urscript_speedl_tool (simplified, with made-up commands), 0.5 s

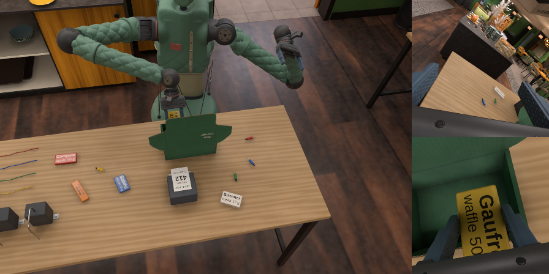R -96 1285 1005, 11 85 -52, -98 0 -20, 57. L 457 1122 1241, 13 10 -99, -89 -43 -16, 110. Base. Camera 1423, 3 81 58, 100 -4 0

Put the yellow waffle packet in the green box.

right: speedl(in_tool([0.000, 0.004, 0.002, 0.00, 0.00, 0.00]), a=5)
right: rq_move(129)
left: speedl(in_tool([-0.001, 0.005, 0.001, 0.00, 0.00, 0.00]), a=5)
left: rq_move(0)
set_base([-0.016, 0.031, 0.004])
